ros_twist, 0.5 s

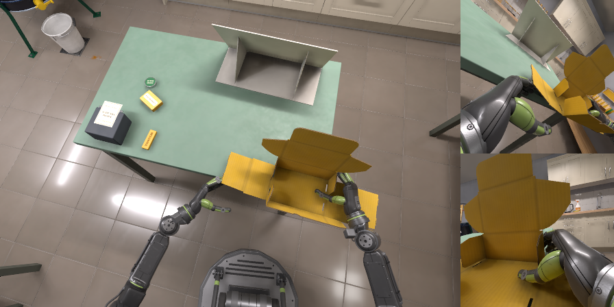R 521 -225 24, 54 67 -51, 82 -28 50, 73, tips 31 6 125, 21 96 125, 4 93 125, -12 89 122, -27 89 109. L 443 117 21, 9 -98 -19, -100 -9 -2, 86, tips 15 3 124, 21 -97 125, 4 -97 125, -13 -98 122, -28 -98 106. Base. Camera 289 55 909, 33 7 -94, 9 -99 -4

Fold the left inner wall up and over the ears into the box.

right_twist: {linear: {x: 0.001, y: 0.000, z: 0.000}, angular: {x: 0.00, y: 0.00, z: 0.00}}
right_gripper: {position: 0.079}
right_thumb: {thumb_x: 0.000, thumb_y: 0.000, thumb_z: 0.000}
right_index: {index_x: 0.000, index_y: 0.000, index_z: 0.000}
right_middle: {middle_x: 0.000, middle_y: 0.000, middle_z: 0.000}
right_ring: {ring_x: 0.000, ring_y: 0.000, ring_z: 0.000}
right_little: {little_x: 0.000, little_y: 0.000, little_z: 0.000}
left_twist: {linear: {x: -0.007, y: -0.085, z: 0.110}, angular: {x: 0.82, y: -0.57, z: -0.28}}
left_gripper: {position: 0.085}
left_thumb: {thumb_x: 0.000, thumb_y: 0.000, thumb_z: 0.000}
left_index: {index_x: 0.000, index_y: 0.000, index_z: 0.000}
left_middle: {middle_x: 0.000, middle_y: 0.000, middle_z: 0.000}
left_ring: {ring_x: 0.000, ring_y: 0.000, ring_z: 0.000}
left_little: {little_x: 0.000, little_y: 0.000, little_z: 0.000}
cmd_vel: {linear: {x: 0.000, y: 0.000}, angular: {z: 0.000}}
